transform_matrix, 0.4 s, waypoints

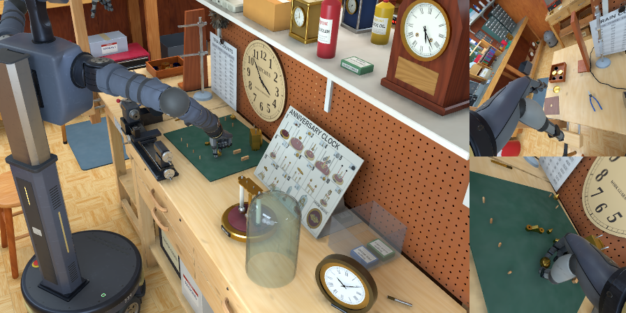R 373 -505 23, 0 0 -100, 99 12 0, 11, tips 15 28 125, 15 65 126, 6 43 74, -10 40 66, -21 39 59. L 540 176 456, 0 0 -100, -100 0 0, 96, tips 15 12 123, 21 -106 124, 4 -106 125, -13 -107 122, -28 -104 102. Base. Camera -1114 -1381 1111, 74 40 -54, 48 -88 0
right matrix: -0.122 0.992 0.003 0.373 0.992 0.122 -0.002 -0.505 -0.002 0.003 -1.000 0.023; gripper: 0.011; thumb: 0.015 0.028 0.125; index: 0.015 0.065 0.126; middle: 0.006 0.043 0.074; ring: -0.010 0.040 0.066; little: -0.021 0.039 0.059
left matrix: 0.000 -1.000 0.000 0.540 -1.000 0.000 -0.001 0.176 0.001 0.000 -1.000 0.456; gripper: 0.096; thumb: 0.015 0.012 0.123; index: 0.021 -0.106 0.124; middle: 0.004 -0.106 0.125; ring: -0.013 -0.107 0.122; little: -0.028 -0.104 0.102
base: 0.000 0.000 0.000

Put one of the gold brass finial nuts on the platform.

right matrix: -0.122 0.993 -0.001 0.372 0.993 0.122 -0.002 -0.505 -0.002 -0.001 -1.000 0.022; gripper: 0.000; thumb: 0.017 0.045 0.120; index: 0.018 0.047 0.121; middle: 0.006 0.043 0.071; ring: -0.010 0.040 0.063; little: -0.020 0.039 0.056
left matrix: 0.000 -1.000 0.000 0.541 -1.000 0.000 0.000 0.176 0.000 0.000 -1.000 0.456
